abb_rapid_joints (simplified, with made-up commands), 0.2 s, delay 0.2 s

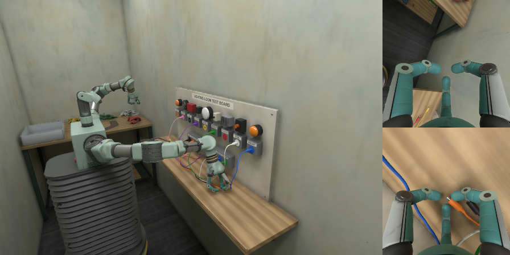R joints 110 59 -121 67 -125 94 55, 549 -607 5, 10 -36 -93, -25 89 -37, 23, tips 0 -20 133, 17 10 133, -17 9 133. L joints 156 57 -127 104 -142 136 39, 438 478 284, 29 51 -81, 40 70 59, 23, tips 0 19 133, 16 -10 132, -17 -10 133. Torso joints 215. Base. Camera -4 -1348 640, 45 84 -31, 88 -48 -4
T_ROB_R: MoveAbsJ [109.9,58.8,-120.5,67.3,-125.4,93.7,55.1], v10, fine, tool0;
T_ROB_R: g_MoveTo 22.7;
T_ROB_R: Set_thumb [0.0,-19.6,133.0];
T_ROB_R: Set_index [16.7,9.6,132.9];
T_ROB_R: Set_middle [-16.8,9.4,132.8];
T_ROB_L: MoveAbsJ [156.3,56.9,-127.2,103.8,-142.0,135.8,38.9], v10, fine, tool0;
T_ROB_L: g_MoveTo 22.5;
T_ROB_L: Set_thumb [0.0,19.3,132.6];
T_ROB_L: Set_index [16.2,-9.9,132.4];
T_ROB_L: Set_middle [-16.9,-9.9,132.9];
Set_torso [214.9];
Set_base [0.0,0.0,0.0];

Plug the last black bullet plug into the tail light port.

T_ROB_R: MoveAbsJ [112.8,58.7,-121.7,70.3,-128.0,96.8,57.7], v80, fine, tool0;
T_ROB_R: Set_thumb [0.0,-19.5,133.0];
T_ROB_R: Set_index [16.8,9.9,133.0];
T_ROB_R: Set_middle [-16.7,9.2,132.7];
T_ROB_L: MoveAbsJ [156.4,57.0,-127.2,103.9,-142.0,135.9,38.9], v10, fine, tool0;
T_ROB_L: g_MoveTo 22.8;
T_ROB_L: Set_thumb [0.0,19.9,132.7];
T_ROB_L: Set_index [16.0,-9.9,132.5];
T_ROB_L: Set_middle [-16.8,-10.3,132.8];
Set_base [0.0,-0.1,0.0];
